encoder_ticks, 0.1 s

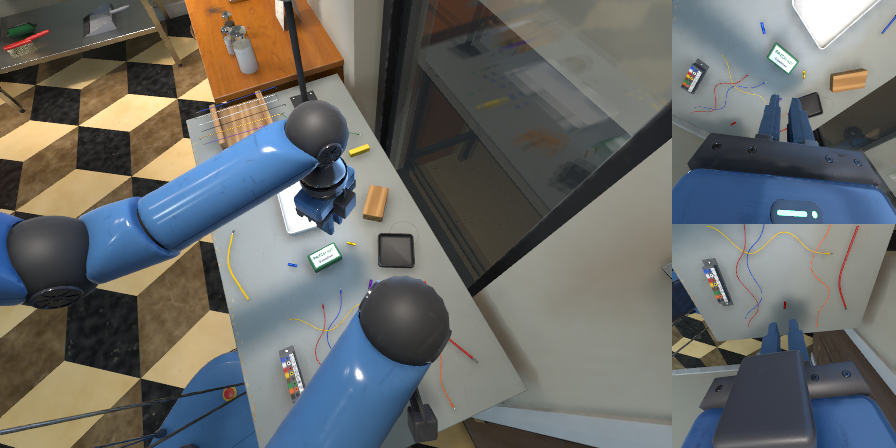R joints -20 18 85 0 -102 -63, 517 -61 207, 0 0 -100, 99 -13 0, 15. L joints -6 22 79 0 -101 -62, 566 165 210, 0 0 -100, 93 37 0, 15. Torso joints 831. Base. Camera 452 -82 717, 21 42 -89, 84 -54 -6
1824,2248,3010,2045,885,1334,15,1980,2296,2945,2047,904,1338,15,831,0,0,2048

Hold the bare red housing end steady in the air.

1803,2277,2968,2051,899,1168,15,1975,2297,2939,2047,910,1321,15,831,0,0,2048
